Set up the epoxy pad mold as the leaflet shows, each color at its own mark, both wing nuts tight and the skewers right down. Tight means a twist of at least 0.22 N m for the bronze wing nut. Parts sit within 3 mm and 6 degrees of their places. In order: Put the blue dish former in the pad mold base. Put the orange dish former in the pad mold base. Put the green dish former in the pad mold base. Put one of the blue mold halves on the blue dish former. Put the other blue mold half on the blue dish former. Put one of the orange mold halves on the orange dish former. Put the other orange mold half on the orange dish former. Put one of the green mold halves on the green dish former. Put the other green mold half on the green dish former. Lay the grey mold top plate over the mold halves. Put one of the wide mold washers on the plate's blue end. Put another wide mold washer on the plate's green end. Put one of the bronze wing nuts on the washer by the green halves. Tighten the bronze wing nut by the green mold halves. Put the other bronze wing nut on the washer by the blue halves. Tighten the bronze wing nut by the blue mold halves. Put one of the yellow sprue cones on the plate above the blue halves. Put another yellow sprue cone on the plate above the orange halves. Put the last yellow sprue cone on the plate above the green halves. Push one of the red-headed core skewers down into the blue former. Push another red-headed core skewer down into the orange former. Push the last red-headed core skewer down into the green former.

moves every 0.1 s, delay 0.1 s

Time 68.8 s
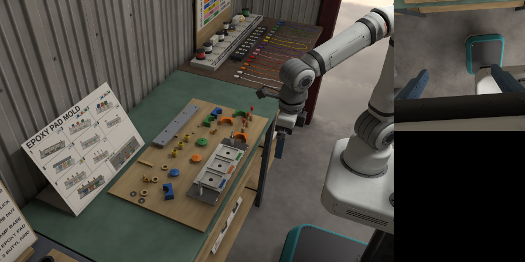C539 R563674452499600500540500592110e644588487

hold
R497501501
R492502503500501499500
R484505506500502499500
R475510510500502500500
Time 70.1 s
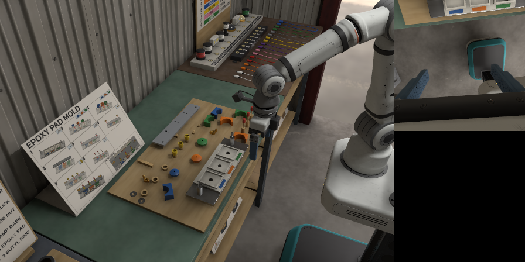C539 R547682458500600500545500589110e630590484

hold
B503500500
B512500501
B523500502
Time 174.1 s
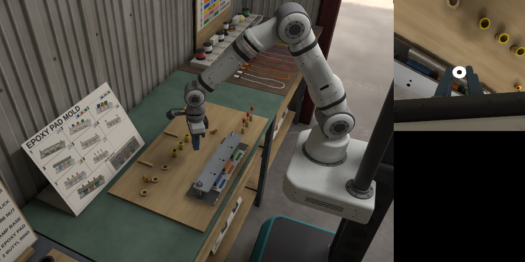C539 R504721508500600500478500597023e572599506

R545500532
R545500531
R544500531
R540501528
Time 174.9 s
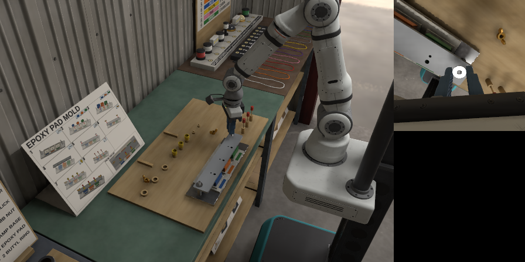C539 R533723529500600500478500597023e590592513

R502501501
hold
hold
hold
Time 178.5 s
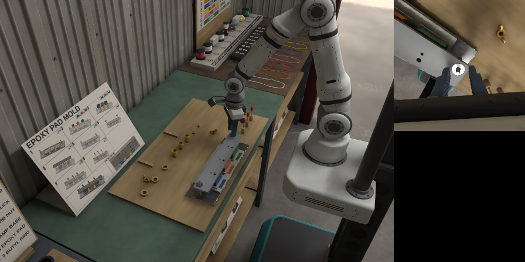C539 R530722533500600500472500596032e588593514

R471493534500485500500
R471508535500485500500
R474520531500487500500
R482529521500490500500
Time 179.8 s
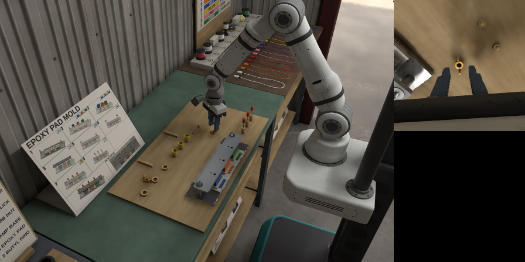C539 R515735550500600500448501586032e569604527

R499509499
R499514499
R500516500
R500513500
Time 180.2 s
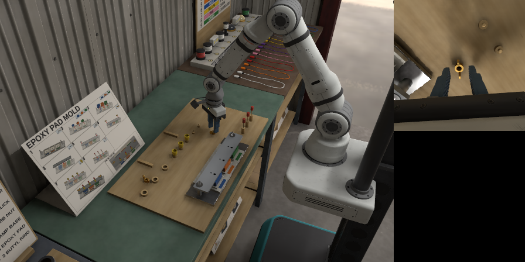C539 R515740550501600500448501586032e565607528

R500508500
hold
hold
hold
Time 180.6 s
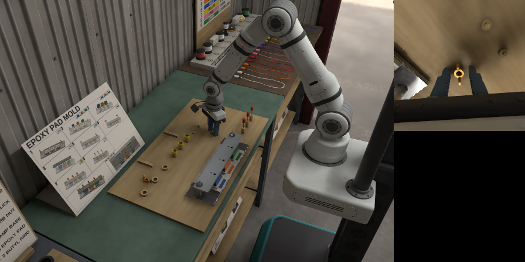C539 R515742550500600500448501586032e564608528

R500500500500500500478
hold
hold
hold
hold
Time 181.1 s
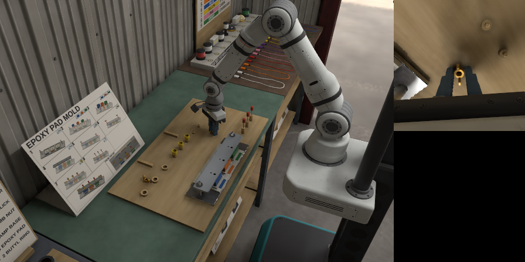C539 R515742550500600500448501586016e564608528

hold
hold
R500500500500500501494
hold
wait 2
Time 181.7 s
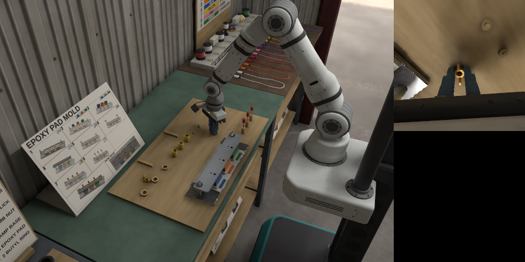C539 R515742550500600500448500586016e564608528

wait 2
R500494500
R501486499
R502473497500501500500
R505463495500502499500
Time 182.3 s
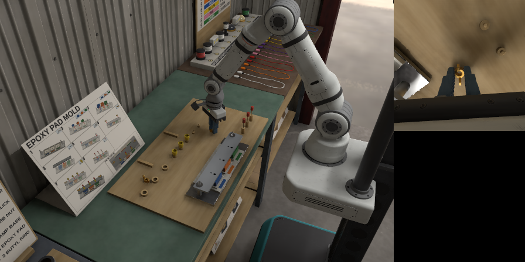C539 R516735549500600500449500586016e568605527

R510459488500505499500
R517463481500508500500
R524475473500511500500
R528487468500513500500
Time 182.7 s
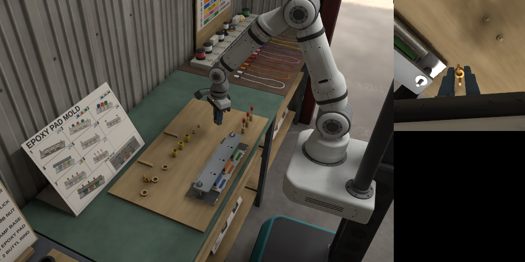C539 R524722540500600500460500592016e582596519

R527496468500513499500
R524499471500511499500
R518501480499508500500
R511502488499505500500
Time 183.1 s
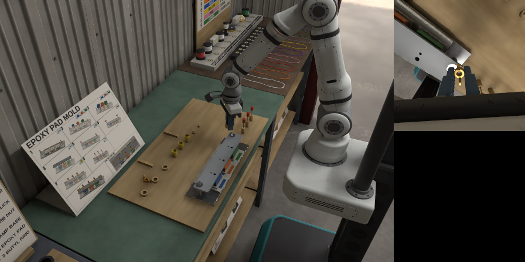C539 R532721531500600500473500596016e590592513

R505501495
hold
hold
R500500500
hold
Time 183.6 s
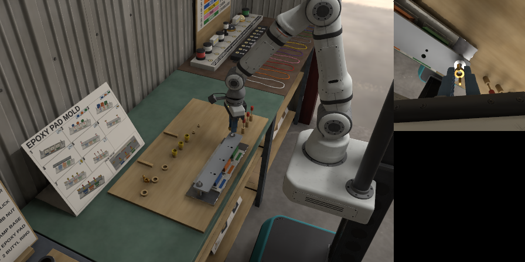C539 R533722529500600500475500597016e591592513

R500503500
R500505500
R500506500
R500505500
R500505500
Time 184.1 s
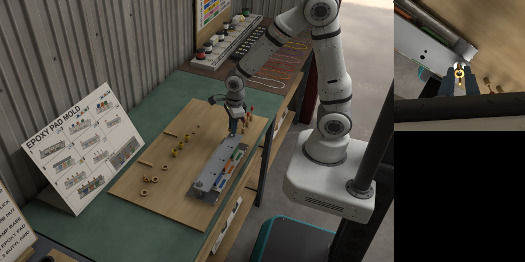C539 R533724529500600500475500597016e589593513

R500505500
R500505500
R500505500
R500505500
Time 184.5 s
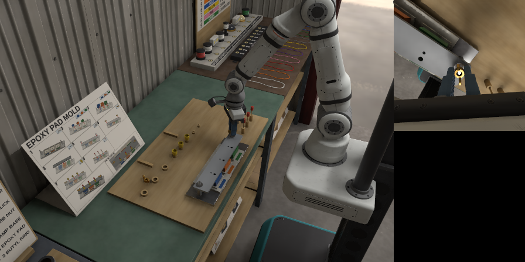C539 R533726529500600500475500597016e587593514

hold
hold
R500501500500508500500
R500501500500518500500
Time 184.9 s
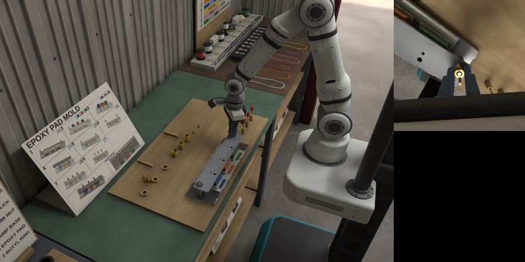C539 R533726529500600500478500598016e587594514

R500501500501535500500
R500501500501548500500
R500501500500553500500
R500501500500549500500
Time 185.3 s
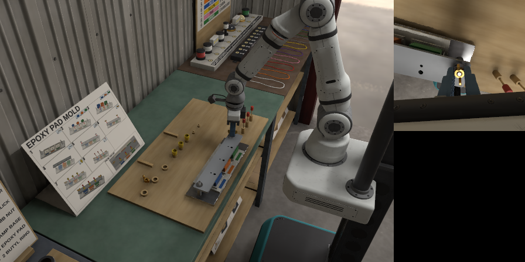C539 R533727529500600500537500593016e587594514

R500501500500536500500
R500501500500522500530
R500501500500511500500
hold
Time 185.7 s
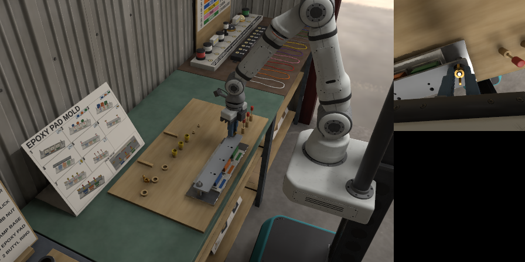C539 R533727529500600500567500574024e587594514

hold
hold
hold
hold
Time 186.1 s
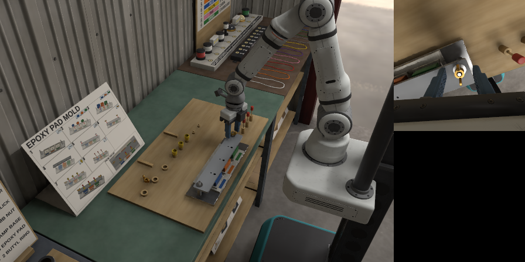C539 R533727529500600500568500573046e587594514

hold
R497495497500499500500
R496490493500498500500
R501492487500497500500
R507497483500497500500
R505500482
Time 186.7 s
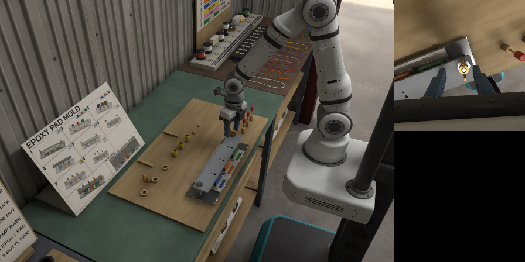C539 R533724526500600500566500575046e589592511

R499500482500498500500
R492500486499497500500
R486500491499497500500
R482500498500497500500
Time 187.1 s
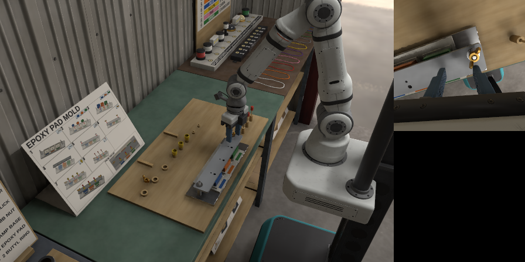C539 R531724519500600500563500578046e588593510

R480500504500497500500
R482500511500497500500
R485500516
R493501518500497500500
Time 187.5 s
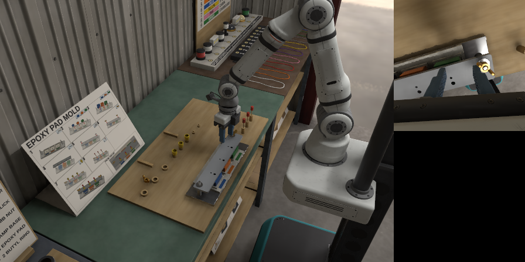C539 R525724521500600500560500580046e583595511

R501500518500497500500
R509500515500497501500
R514500510500497501500
R519500503500497500500
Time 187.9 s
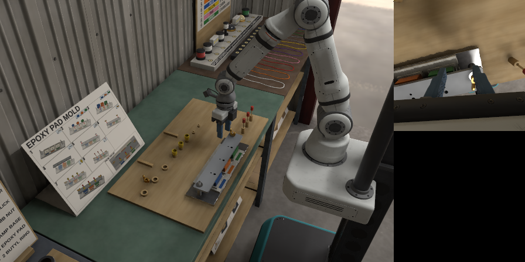C539 R526724528500600500557500582046e584594513

R522500496500497499500
R521500490501497499500
R517500485501497500500
R510500482500498500500
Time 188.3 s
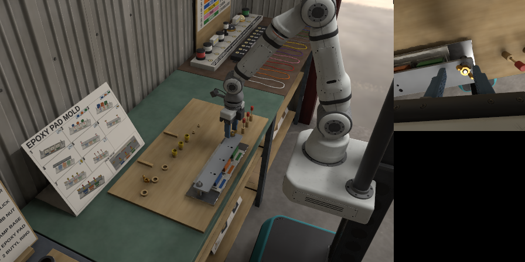C539 R534725526500600500553500585046e590592511

R502500482500498500500
R494500484500497500500
R488500488499497500500
R482500495499498500500
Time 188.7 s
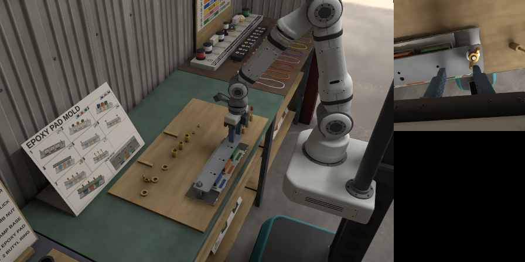C539 R534725519500600501550500587046e589592509

R479500502500498500500
R480500508500497500500
R483500513500497500500
R490500517500497500500
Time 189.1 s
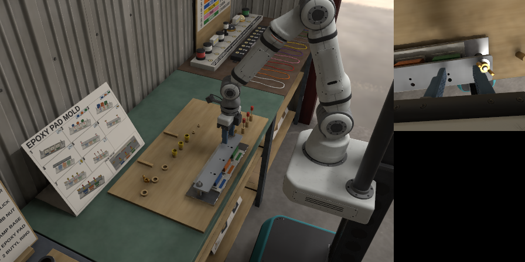C539 R526725520500600500547500588046e584594511

R498500518500497500500
R506499515500497501500
R512500512500497501500
R519500506500497500500
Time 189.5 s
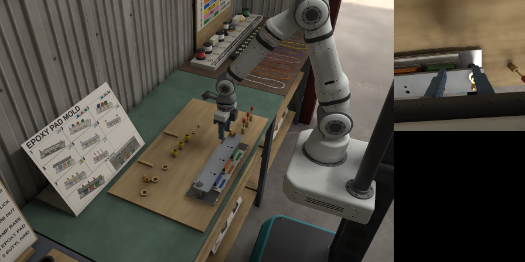C539 R526725527500600500543500590046e584594513

R522500500500497500500
R522500493
R520500487500498499500
R513500483500497499500
